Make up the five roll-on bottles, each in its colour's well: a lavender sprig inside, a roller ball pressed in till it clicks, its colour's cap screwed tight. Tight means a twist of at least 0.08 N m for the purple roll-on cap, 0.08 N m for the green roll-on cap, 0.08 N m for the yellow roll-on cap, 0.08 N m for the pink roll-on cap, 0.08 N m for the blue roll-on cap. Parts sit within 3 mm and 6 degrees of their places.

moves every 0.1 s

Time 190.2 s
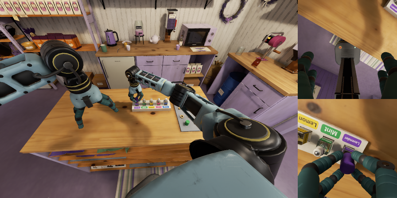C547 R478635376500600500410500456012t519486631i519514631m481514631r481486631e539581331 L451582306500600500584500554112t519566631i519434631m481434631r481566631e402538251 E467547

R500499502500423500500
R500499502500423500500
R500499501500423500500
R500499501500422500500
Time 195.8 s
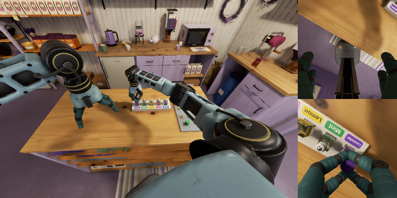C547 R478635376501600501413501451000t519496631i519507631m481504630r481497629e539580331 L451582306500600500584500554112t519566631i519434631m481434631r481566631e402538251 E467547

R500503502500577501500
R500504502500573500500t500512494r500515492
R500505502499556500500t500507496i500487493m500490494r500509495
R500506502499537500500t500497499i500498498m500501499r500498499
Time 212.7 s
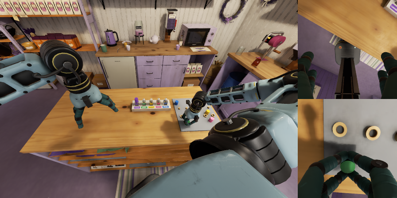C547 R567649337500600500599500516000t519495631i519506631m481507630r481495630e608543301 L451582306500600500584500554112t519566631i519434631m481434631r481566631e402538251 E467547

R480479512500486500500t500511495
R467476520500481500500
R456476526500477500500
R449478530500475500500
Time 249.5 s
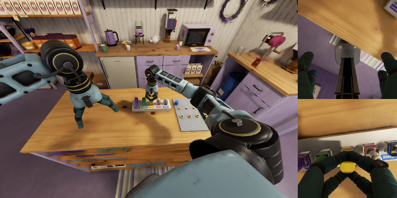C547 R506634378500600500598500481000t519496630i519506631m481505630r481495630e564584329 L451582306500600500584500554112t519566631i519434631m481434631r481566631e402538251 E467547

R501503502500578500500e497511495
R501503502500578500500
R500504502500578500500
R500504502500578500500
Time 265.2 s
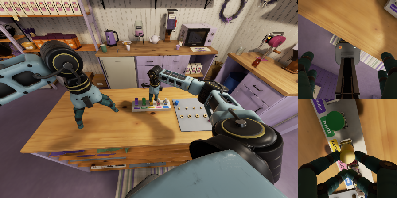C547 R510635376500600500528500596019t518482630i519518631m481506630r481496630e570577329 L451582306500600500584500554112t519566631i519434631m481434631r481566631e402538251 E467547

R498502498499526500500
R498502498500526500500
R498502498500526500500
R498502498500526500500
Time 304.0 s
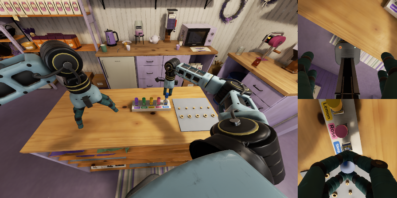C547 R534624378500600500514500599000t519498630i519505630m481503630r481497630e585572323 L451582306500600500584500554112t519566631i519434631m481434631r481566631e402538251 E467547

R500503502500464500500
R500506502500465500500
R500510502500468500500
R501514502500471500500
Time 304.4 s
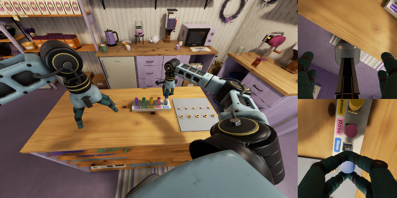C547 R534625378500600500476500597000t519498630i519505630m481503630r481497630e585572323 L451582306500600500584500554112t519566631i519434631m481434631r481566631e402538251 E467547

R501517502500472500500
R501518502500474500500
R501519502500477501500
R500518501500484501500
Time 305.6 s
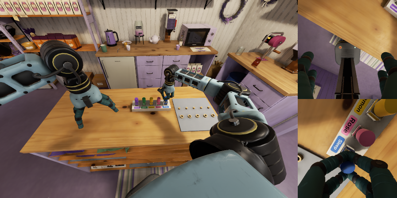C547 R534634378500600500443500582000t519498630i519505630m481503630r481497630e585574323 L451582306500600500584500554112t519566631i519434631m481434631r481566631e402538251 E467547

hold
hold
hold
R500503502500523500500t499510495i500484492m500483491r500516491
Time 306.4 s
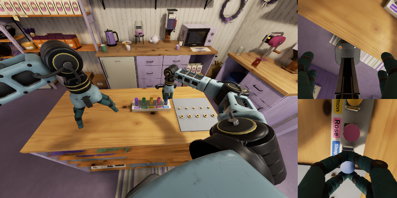C547 R534634378500600500495500600000t519498630i519505630m481504630r481497630e585575323 L451582306500600500584500554112t519566631i519434631m481434631r481566631e402538251 E467547

R501503502500577501500
R501503502500578501500
R501503502500578500500
R501503503499578500500m500482490
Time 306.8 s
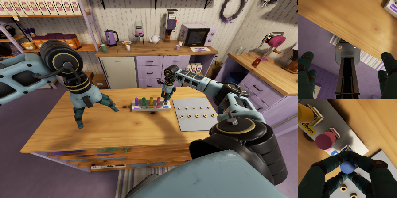C547 R534634378500600501570500571000t519498630i519505630m481504630r481497630e585576323 L451582306500600500584500554112t519566631i519434631m481434631r481566631e402538251 E467547

R501504502499578500500
R501504502500578500500
R500504502500577500500
R500504502500577500500
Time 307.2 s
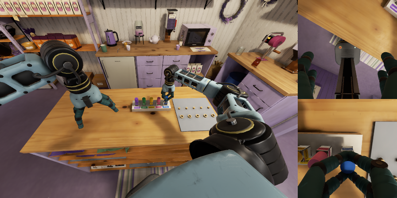C547 R534634378500600500600500496000t519498630i519505630m481504630r481497630e584577322 L451582306500600500584500554112t519566631i519434631m481434631r481566631e402538251 E467547

R500504502500577500500e500507497
R501503502500578500500
R501503502499578500500
R501504502499578500500
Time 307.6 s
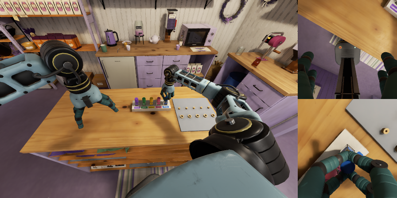C547 R534634378500600500564500423000t519498630i519505630m481504630r481497630e584579322 L451582306500600500584500554112t519566631i519434631m481434631r481566631e402538251 E467547

R501504502500578500500
R500504502500577500500
R501503502500577500500
R501503502500577500500
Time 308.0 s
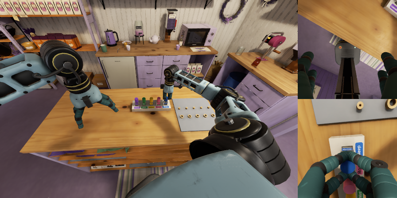C547 R534634378500600500486500401000t519498630i519505630m481504630r481497630e583580321 L451582306500600500584500554112t519566631i519434631m481434631r481566631e402538251 E467547

R501504502499578500500
R500504502499578500500
R500504502499578500500
R500503502500577500500e498510496
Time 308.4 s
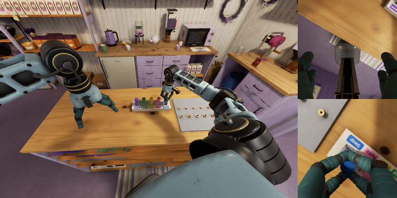C547 R534634378500600500417500444000t519498630i519505630m481504631r481497630e582582321 L451582306500600500584500554112t519566631i519434631m481434631r481566631e402538251 E467547

R500504502500577500500
R500504502500577500500
R501505502500574500500r500516491
R501506502500558500500t500506496i500489494m500489493r500510494
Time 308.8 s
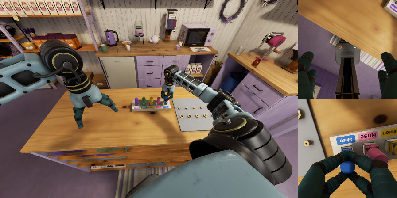C547 R534634379500600500403500522000t519498630i519505630m481504631r481497630e581586320 L451582306500600500584500554112t519566631i519434631m481434631r481566631e402538251 E467547

R500507502500537500500t500496499i500500499m500501498r500498499
R501507502500519500500t500489501i500509501m500509500r500489501
Rt499488502i500511502m500511502r500488502
Rt499489502i500512503m500512503r500487503
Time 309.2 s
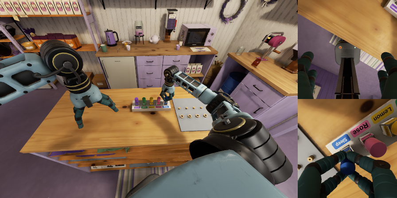C547 R534635379500600500415500552000t519491630i519507629m481507629r481493629e581587320 L451582306500600500584500554112t519566631i519434631m481434631r481566631e402538251 E467547

R500503502t500496501i500509502m500509502
Ri500503500m500503500r500498500
Rt500501500i500499500m500499500
hold
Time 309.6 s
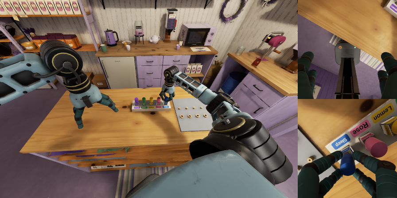C547 R534636378500600501415500553015t519485632i519516631m481516631r481485631e581587319 L451582306500600500584500554112t519566631i519434631m481434631r481566631e402538251 E467547

Rr500501500
R500502503500488500500
R500501502500465500500
R500500502500444500500
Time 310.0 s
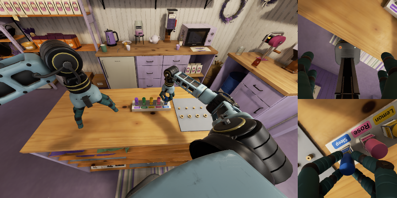C547 R534636378500600501410500543013t518485631i519514631m481515631r481485631e581587319 L451582306500600500584500554112t519566631i519434631m481434631r481566631e402538251 E467547

R500499502499431500500
R501499502499426500500
R501499502500424500500
R501499502500423500500
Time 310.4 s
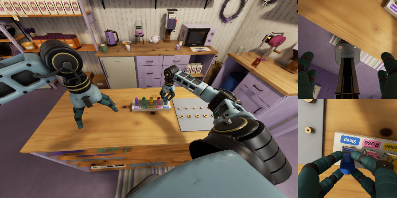C547 R534635378500600500405500469013t518485631i519514631m481514631r481486631e582583320 L451582306500600500584500554112t519566631i519434631m481434631r481566631e402538251 E467547

R500499502500422500500
R500499502500422500500
R500499502500423500500
R500500502500423500500
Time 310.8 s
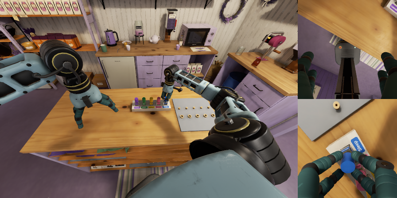C547 R534634378500600500459500409013t518485631i519514631m481514631r481486631e583581321 L451582306500600500584500554112t519566631i519434631m481434631r481566631e402538251 E467547

R500500502500423500500
R501501502500422500500
R501502501500422500500
R500502502500423500500
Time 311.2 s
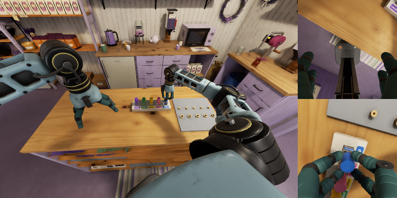C547 R534634378500600500540500408013t518485631i519514631m481514631r481486631e584578322 L451582306500600500584500554112t519566631i519434631m481434631r481566631e402538251 E467547

R500502502500423500500
R500502502500423500500
R500502502500423500500
R500502502500422500500
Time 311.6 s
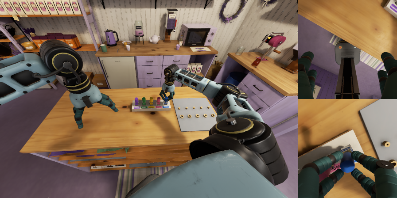C547 R534634378500600500591500458013t518485631i519514631m481514631r481486631e584577322 L451582306500600500584500554112t519566631i519434631m481434631r481566631e402538251 E467547

R501502502500422500500
R500502502500422500500
R500502501500423500500
R500502502500423500500
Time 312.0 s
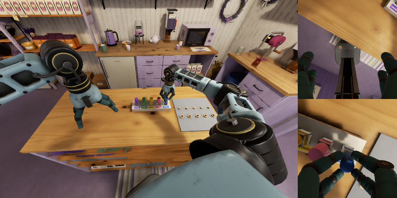C547 R534634378500600500592500540013t518485631i519514631m481514631r481486631e584576323 L451582306500600500584500554112t519566631i519434631m481434631r481566631e402538251 E467547

R500502502500423500500
R501502502500423500500
R501502502500423500500
R501502502500422500500t500506500i500494500m500494500r500505500
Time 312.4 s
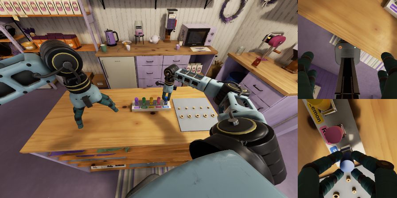C547 R534634378500600501523499597013t518485631i519514631m481514631r481486631e585574323 L451582306500600500584500554112t519566631i519434631m481434631r481566631e402538251 E467547

R500502502500422500500
R500502502499435500500t500506500i500494500m500494500r500505500
R500502502499457500500t500506500i500494500m500494500r500505500
Rm500495500r500505500
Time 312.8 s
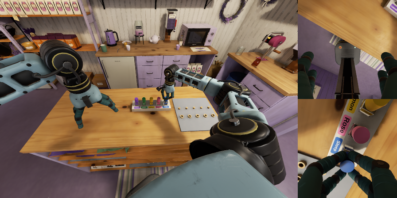C547 R534634378500600500452500588000t518492632i519508632m481508632r481491631e585573323 L451582306500600500584500554112t519566631i519434631m481434631r481566631e402538251 E467547

Rt500502499i500497499m500497499r500502499
Rt500508496i500489495m500490495r500510496
Rt500512494i500482491m500483491r500517492
Rt500515493i500478489m500479489r500521490
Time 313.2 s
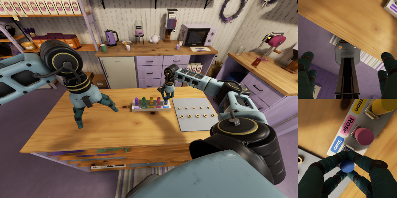C547 R534634378500600500446500584000t519495631i519506631m481505631r481494631e585573323 L451582306500600500584500554112t519566631i519434631m481434631r481566631e402538251 E467547

Rt500514493i500479489m500480489r500519490
hold
Rt499510495i500482490m500484491r500516491
Rt499511495
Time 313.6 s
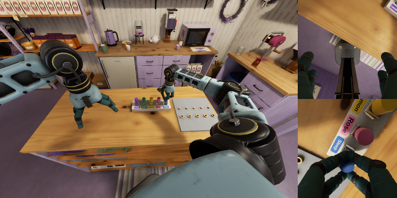C547 R534634378500600500446500584000t519497630i519504631m481502630r481496630e585573323 L451582306500600500584500554112t519566631i519434631m481434631r481566631e402538251 E467547

R500502501500504500500
R500502501500523500500t500510495i500483490r500515491
R500503502500545500500i500484492m500486493r500513493
R500503502500563500500
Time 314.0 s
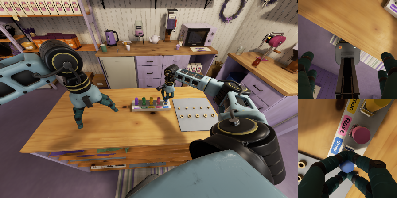C547 R534634378500600500463500593000t519497630i519504631m481503630r481496630e585574323 L451582306500600500584500554112t519566631i519434631m481434631r481566631e402538251 E467547

R500503502500572500500t499509496i500486492m500487493
R500503502500575500500i500484491m500486492
R500503502500577500500
R501503502500577500500i500486492m500487493r500512494
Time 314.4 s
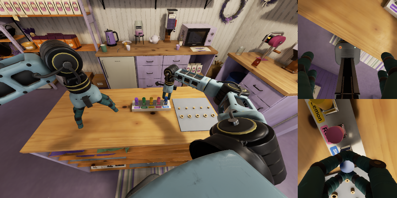C547 R534634378500600500539500592000t519497631i519504631m481503630r481496630e585575323 L451582306500600500584500554112t519566631i519434631m481434631r481566631e402538251 E467547

R501503502500577500500t500509496i500486493e501505497
R501503502500577500500
R500503502500577500500r500511494
R500503502500577500500t499508496i500487494m500489494r500511495
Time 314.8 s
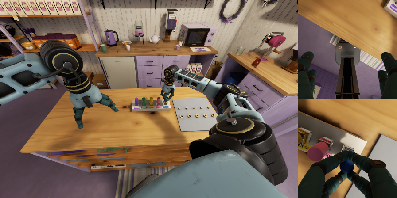C547 R534634378500600500594500533000t519497631i519504631m481503630r481496630e584577322 L451582306500600500584500554112t519566631i519434631m481434631r481566631e402538251 E467547

R500503502500577500500i500488494r500510495
R500503502500577500500
R500503502500577500500
R500503502500577500500i500487493m500488494r500511495
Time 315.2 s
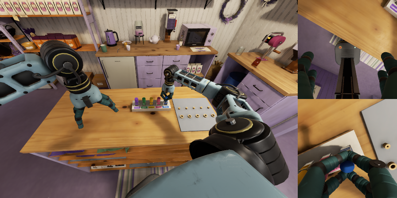C547 R534634378500600500588500453000t519497631i519504631m481503630r481496630e584578322 L451582306500600500584500554112t519566631i519434631m481434631r481566631e402538251 E467547

R500503502500577500500
R501503502500577500500
R501503502500577501500
R500503502500576501500
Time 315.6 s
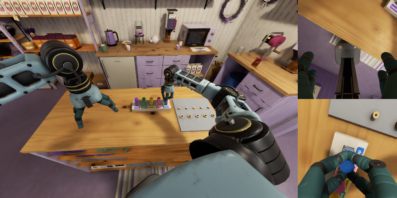C547 R534634378500600500525500403000t519497631i519504631m481503630r481496630e584579322 L451582306500600500584500554112t519566631i519434631m481434631r481566631e402538251 E467547

R500503502500576501500
R500503502499577500500e498508497
R501503502499577500500
R501503502499577500500m500488494
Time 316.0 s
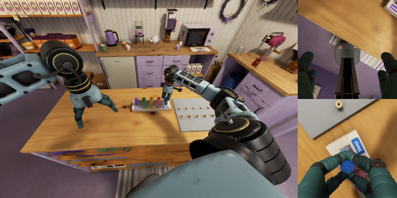C547 R534635378500600500446500416000t519497631i519504631m481503630r481496630e583582321 L451582306500600500584500554112t519566631i519434631m481434631r481566631e402538251 E467547

R500503502500577500500
R501503502500577500500
R500503502500577500500
R500504502500577500500
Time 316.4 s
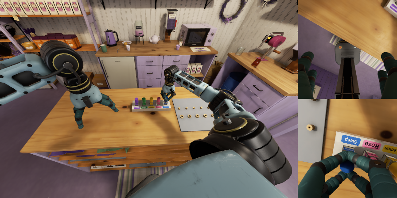C547 R534635378500600500401500483000t519497631i519504631m481503631r481496630e582584320 L451582306500600500584500554112t519566631i519434631m481434631r481566631e402538251 E467547

R500504502499573500500t500507496m500489494r500510495
R501506502499557500500t500503498i500493496m500494497r500505497
R501507502500537500500t500495500i500503499m500504499r500496499
R501506502500519500500t499490501i500510501m500510501r500490501
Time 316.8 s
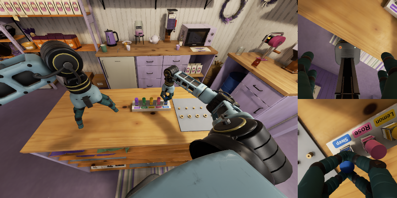C547 R534635378500600500412500548000t519496630i519503630m481503630r481496629e581586320 L451582306500600500584500554112t519566631i519434631m481434631r481566631e402538251 E467547

Rt499489501i500512501m500512501r500489502
Rt499490501i500512502m500512502r500489502
Rt500497500i500509501r500494501
Ri500502500m500502500r500498500
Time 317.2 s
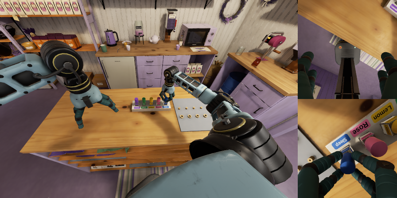C547 R534636378500600500416500554015t518484631i519516631m481516631r481485631e581587319 L451582306500600500584500554112t519566631i519434631m481434631r481566631e402538251 E467547

Ri500499500m500499500r500501500
hold
Ri500498500
R500501502500499500500t500494500i500505500m500505500r500494500
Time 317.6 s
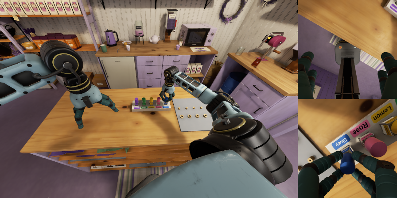C547 R534636378500600500416500554014t519485631i519515631m481515631r481485631e581587319 L451582306500600500584500554112t519566631i519434631m481434631r481566631e402538251 E467547

R500496502500492500500t500491500i500509500m500509500r500490500
R500491502500482500500
R500491502500464500500r500495500
R500495502500447500500e504493502
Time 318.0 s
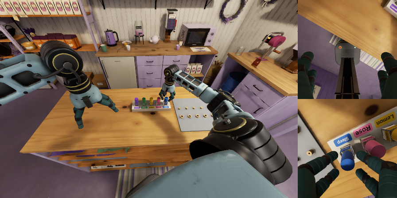C547 R534633378500600501406500533031t519476631i519523631m481523632r481476631e581585320 L451582306500600500584500554112t519566631i519434631m481434631r481566631e402538251 E467547

R500499502500434500500
R500502502499428500500
R500502502499426500500
R500502502500426500500
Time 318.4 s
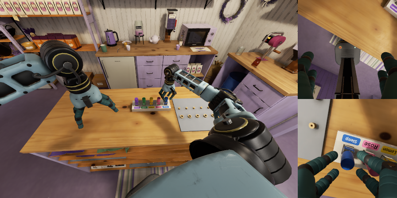C547 R534633378500600500409500459032t519476631i519524631m481524631r481476631e582583321 L451582306500600500584500554112t519566631i519434631m481434631r481566631e402538251 E467547

R500502502500426500500
R500502502500425500500
R501501502500425500500
R501502502500425500500
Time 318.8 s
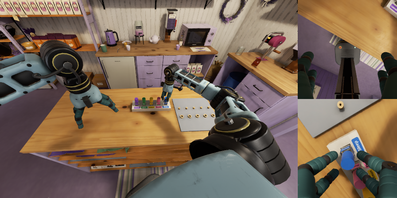C547 R534633378500600500466500406032t519476631i519524631m481524631r481476631e583581321 L451582306500600500584500554112t519566631i519434631m481434631r481566631e402538251 E467547

R500502502500426500500
R500502502500425500500
R500502502500425500500
R500502502500425500500
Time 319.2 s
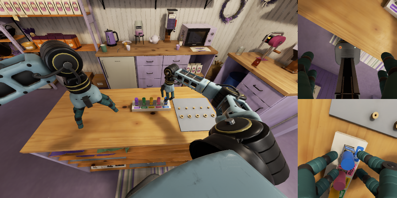C547 R534633378500600500545500411032t519476631i519524631m481524631r481476631e584579322 L451582306500600500584500554112t519566631i519434631m481434631r481566631e402538251 E467547

R501502502500426500500
R501502502500426500500
R500502502500426500500
R500502502500425500500
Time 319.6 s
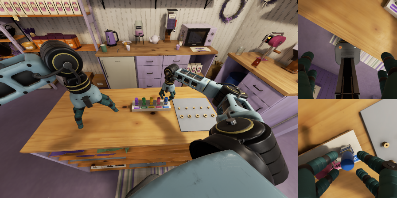C547 R534633378500600500595500470032t519476631i519524631m481524631r481476631e584577322 L451582306500600500584500554112t519566631i519434631m481434631r481566631e402538251 E467547

R500502502500425500500
R500502502500425500500
R500502502500425500500
R501502501500428500500
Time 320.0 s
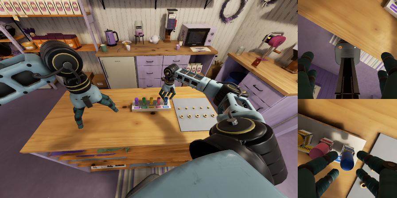C547 R534633378500600500588500548032t519476631i519524631m481524631r481476631e584576323 L451582306500600500584500554112t519566631i519434631m481434631r481566631e402538251 E467547

R505502499500440500500
R510504497500455500500
R512506495500469500500
R512507495499480500500
